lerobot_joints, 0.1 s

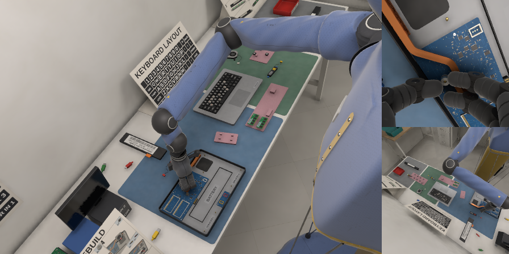R joints 69 26 -94 102 -77 -23 28, 657 -19 24, 5 4 -100, -73 68 0, 3, tips 0 -15 159, 15 12 160, -15 8 159. Torso joints 820. Base. Camera 207 581 1239, 33 -55 -77, -92 -35 -14
{"j1.pos": 69.4, "j2.pos": 25.8, "j3.pos": -94.5, "j4.pos": 102.5, "j5.pos": -77.4, "j6.pos": -23.2, "j7.pos": 27.6, "grip.pos": 2, "thumb_x.pos": 0.0, "thumb_y.pos": -15.0, "thumb_z.pos": 159.0, "index_x.pos": 15.2, "index_y.pos": 12.2, "index_z.pos": 159.9, "middle_x.pos": -15.2, "middle_y.pos": 8.3, "middle_z.pos": 158.5, "t1.pos": 819.6, "forward.pos": 0.0, "left.pos": 0.0, "turn_left.pos": 0.0}

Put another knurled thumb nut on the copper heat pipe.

{"j1.pos": 67.6, "j2.pos": 27.0, "j3.pos": -92.8, "j4.pos": 104.0, "j5.pos": -77.0, "j6.pos": -27.0, "j7.pos": 50.6, "grip.pos": 0, "thumb_x.pos": 0.0, "thumb_y.pos": -11.4, "thumb_z.pos": 156.7, "index_x.pos": 15.2, "index_y.pos": 8.6, "index_z.pos": 158.5, "middle_x.pos": -15.2, "middle_y.pos": 8.6, "middle_z.pos": 158.7, "t1.pos": 820.1, "forward.pos": 0.0, "left.pos": 0.0, "turn_left.pos": 0.0}
